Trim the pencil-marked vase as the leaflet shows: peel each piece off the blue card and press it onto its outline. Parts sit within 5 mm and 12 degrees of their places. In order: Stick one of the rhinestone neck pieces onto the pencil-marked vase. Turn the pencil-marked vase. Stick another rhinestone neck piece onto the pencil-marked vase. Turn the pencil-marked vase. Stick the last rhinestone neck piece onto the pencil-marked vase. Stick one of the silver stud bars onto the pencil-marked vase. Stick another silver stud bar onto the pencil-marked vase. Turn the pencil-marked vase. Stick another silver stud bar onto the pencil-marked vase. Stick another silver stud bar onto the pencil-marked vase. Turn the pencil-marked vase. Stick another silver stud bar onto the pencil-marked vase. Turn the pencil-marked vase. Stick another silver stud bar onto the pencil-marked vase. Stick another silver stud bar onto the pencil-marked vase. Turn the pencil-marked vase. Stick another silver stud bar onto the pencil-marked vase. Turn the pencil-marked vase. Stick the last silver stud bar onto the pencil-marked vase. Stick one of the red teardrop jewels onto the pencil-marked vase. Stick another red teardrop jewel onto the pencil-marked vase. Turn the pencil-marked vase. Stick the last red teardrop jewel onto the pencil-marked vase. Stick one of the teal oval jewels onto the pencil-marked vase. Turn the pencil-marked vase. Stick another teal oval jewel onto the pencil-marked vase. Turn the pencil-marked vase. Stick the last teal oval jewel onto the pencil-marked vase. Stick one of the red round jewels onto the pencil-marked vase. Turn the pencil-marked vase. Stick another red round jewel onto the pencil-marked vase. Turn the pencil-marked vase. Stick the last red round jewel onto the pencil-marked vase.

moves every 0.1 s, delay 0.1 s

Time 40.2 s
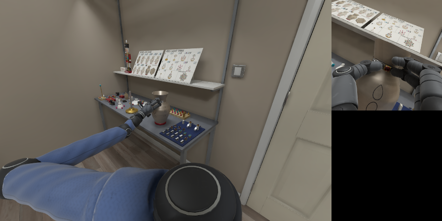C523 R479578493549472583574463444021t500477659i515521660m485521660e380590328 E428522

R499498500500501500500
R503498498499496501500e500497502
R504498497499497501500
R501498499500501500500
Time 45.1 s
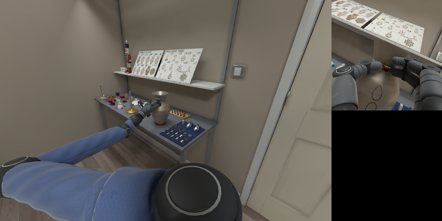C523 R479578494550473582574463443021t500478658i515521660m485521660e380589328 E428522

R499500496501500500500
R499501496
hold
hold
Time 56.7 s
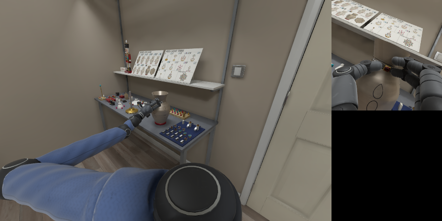C523 R478578493551472581573463442021t500477659i515521660m485521660e380591328 E428522

hold
R502498499500501500500
R503498499
R503497501
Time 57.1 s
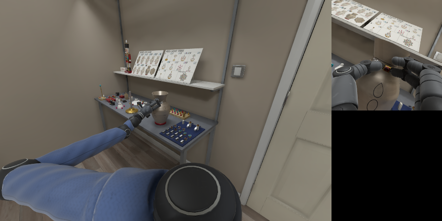C523 R479579493551472581572463441021t500477659i515521660m485521660e380591328 E428522

R501496502
R500496503500502500500
R499496502500503499500
R502497500500499500500t500500499
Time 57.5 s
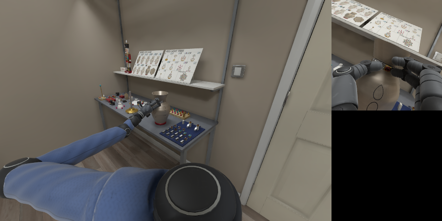C523 R479578494553472580571463440021t500478659i515521660m485521660e380590329 E428522

R504497498499495501500t500500499
R503497499500499500500t500499500
R499498500501504499500t500500501m500500501e501500504
R499499500500501500500
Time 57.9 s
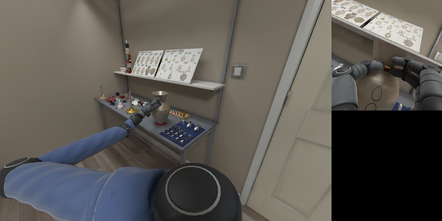C522 R479577494552472581572463441021t500478657i515521660m485521660e380590329 E428522

R502498498499496501500
R503497498499497501500t500499501m500499500
R501498498501501500500
R499499498
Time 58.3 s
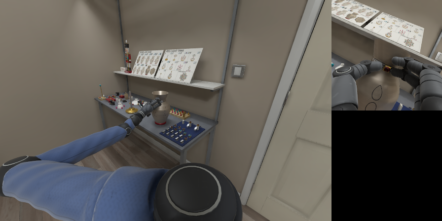C523 R479577494550473582573463443021t500478658i515521660m485521660e380589329 E428522

R499500497
R500500497
R499501496
hold
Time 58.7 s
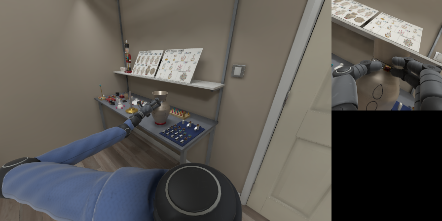C523 R479578494551472581572463441021t500477659i515521660m485521660e380590328 E428522

R500499498
hold
hold
R503498499
R504497500
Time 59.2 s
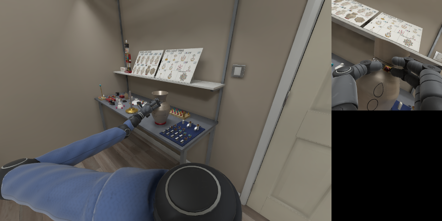C523 R478578493551472581572463441021t500477659i515521660m485521660e380590328 E428522

R503496501
R500496503t500500499
R499496503500502500500
R500497502501503500500
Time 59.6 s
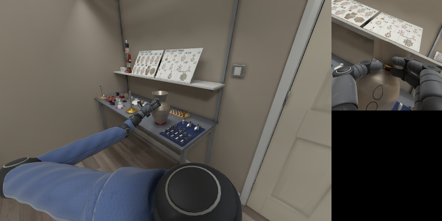C523 R479578494552472581572463441021t500478658i515521660m485521660e380590329 E428522

R502497500500499500500
R504497498499495501500t500500501
R502497499500499500500
R499498501501504499500m500501500
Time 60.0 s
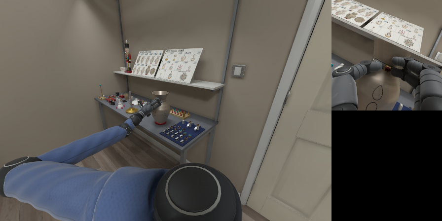C523 R480577494550473582573463443021t500477658i515521660m485521660e380590329 E428522

R499499501500501500500e501499503
R502498498499496501500e499494501
hold
R501498498500501500500
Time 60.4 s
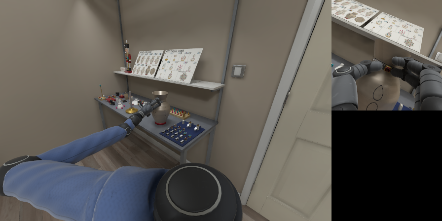C523 R479578494550473582573463443020t500478658i515521660m485521660e380589329 E428522

R499499498
R499500497
R500500496t500499501
R499501496
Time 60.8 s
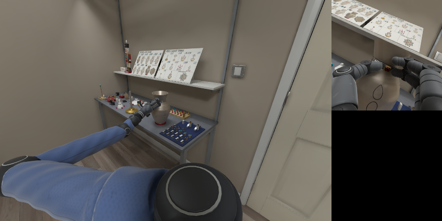C523 R479578494552473581572463442021t500478659i515521660m485521660e380588328 E428522

hold
hold
hold
R503498499501500500500
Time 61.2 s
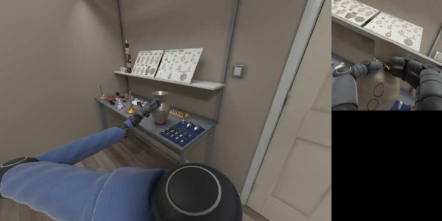C523 R478579493552473581572463442021t500477659i515521660m485521660e380589328 E428522

R503497500
R503496501
R501495502501501500500t500500499
R500496502501502499500
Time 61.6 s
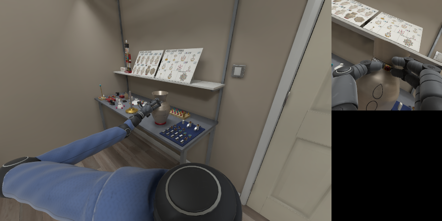C523 R479578494552472581572463441021t500477659i515521660m485521660e380589328 E428522

R500497502501502499500
R502497501500499500500t500500501
R504497499499496501500
R502497499500499501500t500499501m500499500
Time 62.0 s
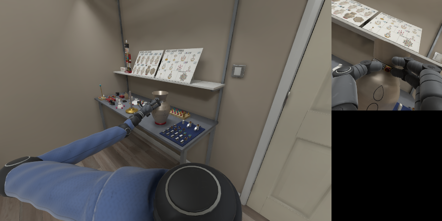C523 R479577495552471581572463441020t500478658i515521660m485522660e381590329 E428522

R499498500501503500500m500499501
R499498500500501500500t500499501
R502498498499496500500
R503498497500497500500
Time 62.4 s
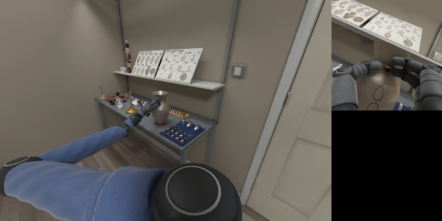C523 R479577495552472581572463441021t500477659i515521660m485521660e381589329 E428522

R501498498501501500500
R499499499m500501500
R499499498
R499500496
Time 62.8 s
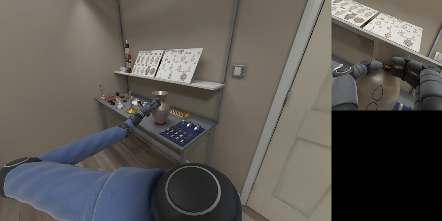C523 R479578494551472581572463441021t500477659i515521660m485521660e381590329 E428522

R499501496
hold
hold
hold
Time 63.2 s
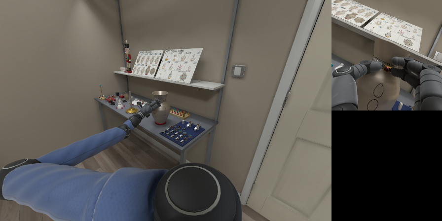C523 R478578493551471581572463441021t500477659i515521660m485521660e380591328 E428522

R502498499500501500500
R503497499499501500500
R503496501t500501500
R502496502t500501499
R500497503501502500500
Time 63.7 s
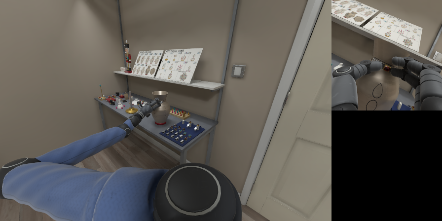C523 R479578494552472581572463441021t500477659i515521660m485521660e380590328 E428522

R499497502
R502497500500499500500t500499501e501498504
R504497498499495501500
R502497499500499500500m500499500
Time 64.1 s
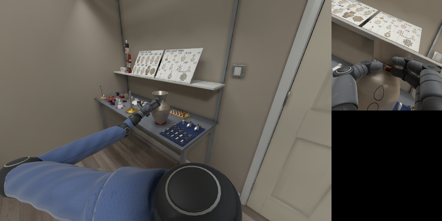C523 R479578495553472580571463440020t500478658i515521660m485522660e381589329 E428522

R499498500501504499500
R500498500500501500500
R503498498499496501500
hold
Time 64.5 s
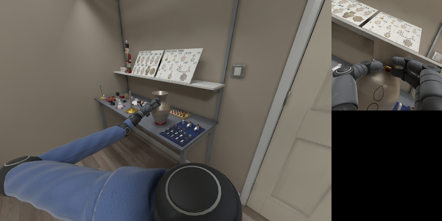C523 R479578495553472580571463440020t500478658i515521660m485521660e381589329 E428522

R501498498501501500500
R499499499
R498500498
R499500496t500499501
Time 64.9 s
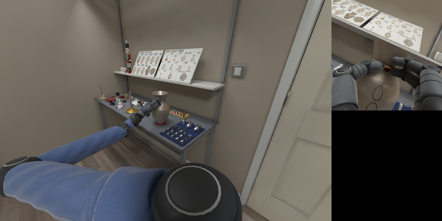C523 R479578494552472581572463441020t500478658i515521660m485521660e380589329 E428522

R499501496
hold
Rt500500499
hold
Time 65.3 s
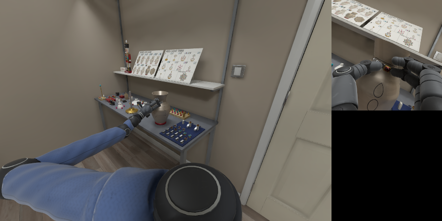C523 R478579493552472581572463441021t500477659i515521660m485521660e380590328 E428522

hold
R502498498
R503497498
R503496500
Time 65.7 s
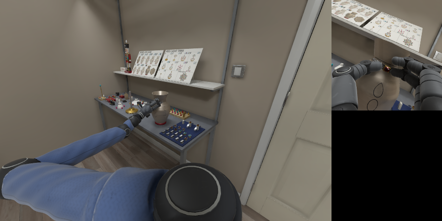C523 R479579493552472581572463441021t500477658i515521660m485521660e380590328 E428522

R501496503500501499500
R500497503500502499500
R499497502501503500500
R501497500500499501500t500500501
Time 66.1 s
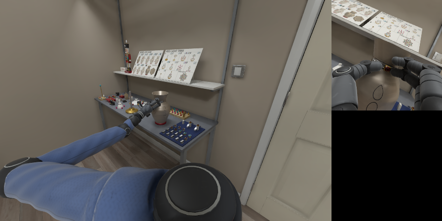C523 R479578494553472580571462440021t500477658i515521660m485521660e381590329 E428522

R504497498499495501500e500497502
R503497498500498500500m500501500
R499497500501504499500
R499499500500501500500
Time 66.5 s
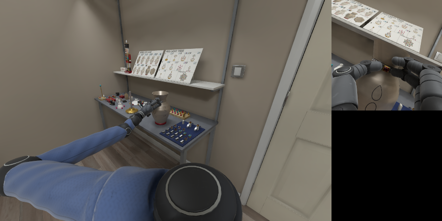C523 R479577494551472581572463442021t500477658i515521660m485521660e380589329 E428522

R502498498499496501500
R504498497499497501500
R501498499501501500500
R499499499501502499500
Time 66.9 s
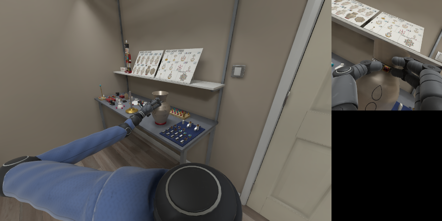C523 R479578494551473582573463442021t500478659i515521660m485521660e380589329 E428522

R499500497
R499500496
R499501496
hold
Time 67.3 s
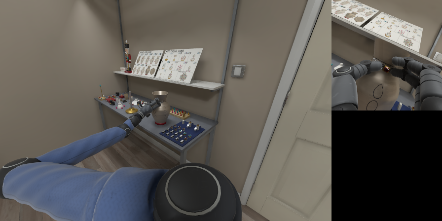C523 R479578494552472581572462441021t500478659i515521660m485521660e380590328 E428522

hold
hold
R501497499
R502496500501500501500
R502496501
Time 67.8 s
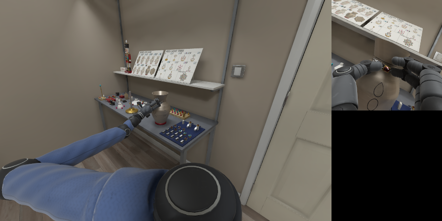C523 R478579493552472581572463441021t500478659i515521660m485521660e380590328 E428522

R502496502
R501496503500502499500
R500497502501503499500
R502497500500499500500
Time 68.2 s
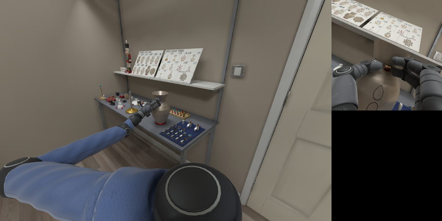C523 R479578494552472581572464441021t500478659i515521660m485521660e381590329 E428522

R504497498499495501500e499496501
R503497499500499501500m500499500
R499498500501504500500
R500499500500501500500
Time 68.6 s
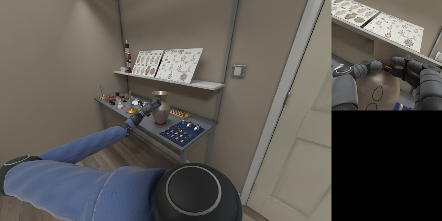C523 R479577495551472581572463442021t500478659i515521660m485521660e380589330 E428522

R502498498499496501500
R503497497499497500500t500499500
R501498498500501500500
R499499499501502500500
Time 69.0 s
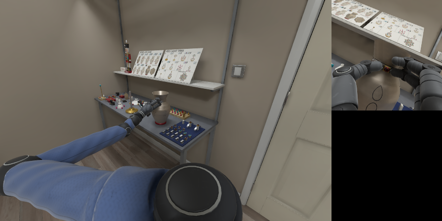C523 R479577495551473582573463443020t500478659i515521660m485521660e380589329 E428522

R499500498
R499501496
R499501495
hold
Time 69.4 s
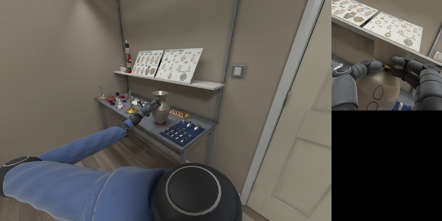C523 R479578494552472581572464441021t500477658i515521660m485521660e380589328 E428522

hold
hold
R502498500500500499500
R503498501
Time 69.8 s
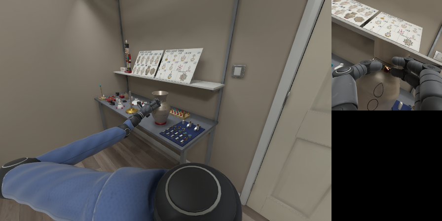C523 R478578494552472581572464441021t500477658i515521660m485521660e380590328 E428522

R503497502
R502496502500501500500
R500496502501502500500t500500501
R499496502501503500500
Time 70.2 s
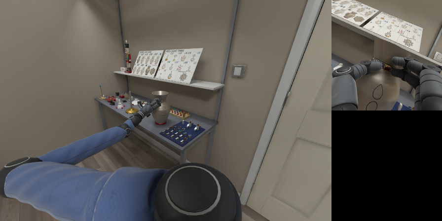C523 R479578495552472581571463441021t500477658i515521660m485521660e381590329 E428522

R502497500500499500500
R505497498499495501500
R503497499500499500500e500499502
R499497501501504499500
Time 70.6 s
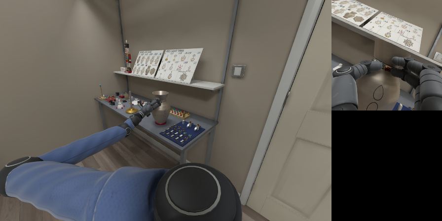C523 R479578495551472581572463442020t500478659i515521660m485521660e381590329 E428522

R500498500500501500500
R503499498499496501500
R503498497
R501498498501501500500m500501501
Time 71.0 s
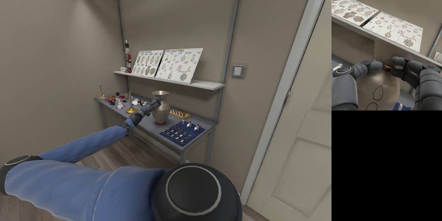C523 R479577495552472581571463441020t500478659i515521660m485521660e381589330 E428522

R499499498
R499499497
R499500496
R499501496
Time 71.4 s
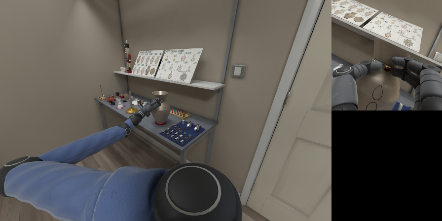C523 R479578495552472581572463441021t500478659i515521660m485521660e381590329 E428522

hold
hold
hold
hold
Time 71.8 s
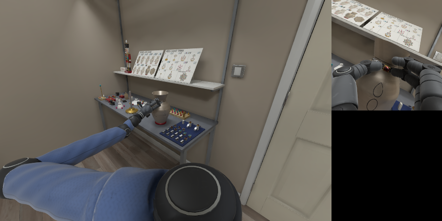C523 R478578494552472581572463441021t500477659i515521660m485521660e380590328 E428522

R502498499500501500500
R502497500
R502496502500501500500
R501496503500501500500
R500497503500502500500
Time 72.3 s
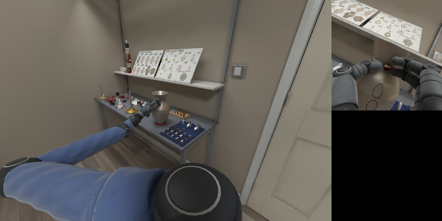C523 R479578494553472580571463440021t500477659i515521660m485521660e381590329 E428522

R500497502501503499500
R502497500500499500500
R505497498499495501500t500499500
R503496498500499500500m500499500e501497504
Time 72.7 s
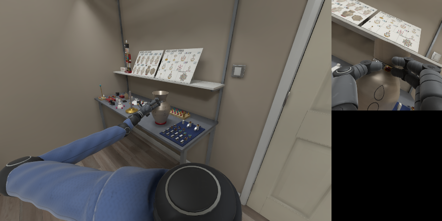C523 R479578496555471579569463438020t500478659i515521660m485521660e381590330 E428522

R499497500501504499500e502500505
R499498500500501500500
R503499498499496501500
R503498497499497501500
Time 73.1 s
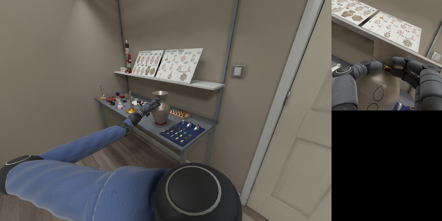C523 R479578495554472579570462439021t500477658i515521660m485521660e381589330 E428522

R500499499500501500500
R499499499m500501500
R499499498501501500500t500500501
R499500496
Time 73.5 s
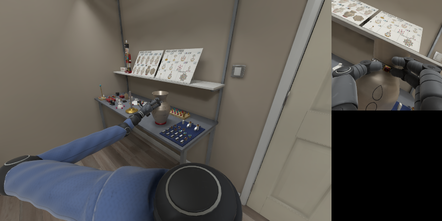C523 R479578495553473580571462440021t500477658i515521660m485521660e380589330 E428522

R499501496
R499501497
hold
hold
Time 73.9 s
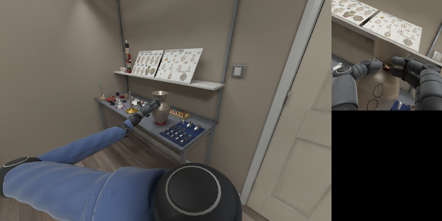C523 R478579494553472580571463440021t500477659i515521660m485521660e380590329 E428522

hold
R502497499
R502496500
R502496501
R502496502
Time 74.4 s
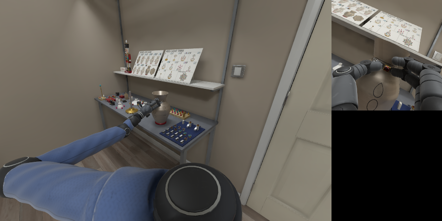C523 R479578494553472580571463440021t500477659i515521660m485521660e380590329 E428522

R501496502501501500500
R500497502501502499500t500500499
R502497500500499500500
R505497498499496501500
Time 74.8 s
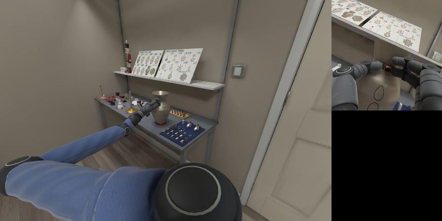C523 R479578495554472579570463439021t500478659i515521660m485521660e381590330 E428522

R503496498500499500500m500499500
R499497500501503499500t500500501
R499498500500501500500e501499503
R502498498499496501500e500496502
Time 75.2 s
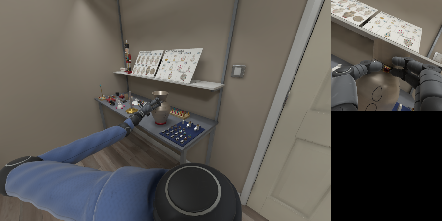C523 R479577495554472579570463439020t500478658i515521660m485521660e381590330 E428522

R503498498500497501500
R501499499501501500500
R499499499
R499500497
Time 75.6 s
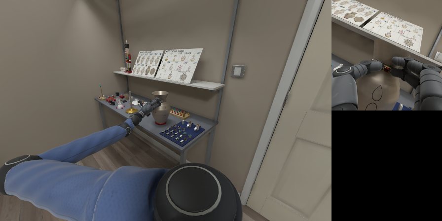C523 R479577495552472581572463441020t500478659i515521660m485521660e381589330 E428522

R499500496
R499501496
hold
hold
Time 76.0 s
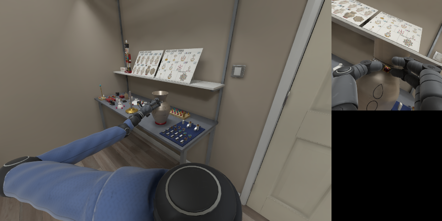C523 R479578494553472580571463440020t500478659i515521660m485521660e380589329 E428522

hold
R502499499
R502498499
R502497500
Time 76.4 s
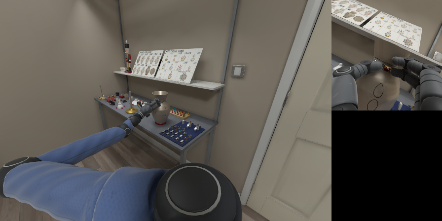C523 R479579494553472580571463440020t500478659i515521660m485521660e380590329 E428522

R501496502500501500500
R500496503500502500500
R500497502501503500500
R502497500500499500500
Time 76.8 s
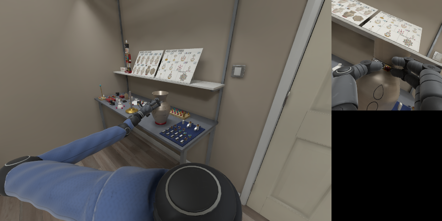C523 R479578495554472579570463439020t500478659i515521660m485521660e381589330 E428522

R505497498499495501500
R503497498500499500500
R499498500501504499500
R499498500500501500500
